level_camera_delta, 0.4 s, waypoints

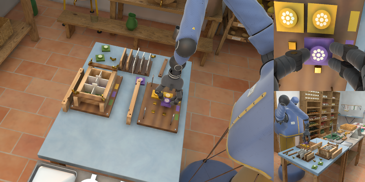R 257 1053 878, 0 100 -1, 98 0 -21, 32, tips 0 -27 176, 15 27 178, -15 27 178. Base. Camera 1108, 7 75 66, 100 -9 0

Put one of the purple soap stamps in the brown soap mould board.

R500506500501500500485t500508498i500494498m500493498 B500500500
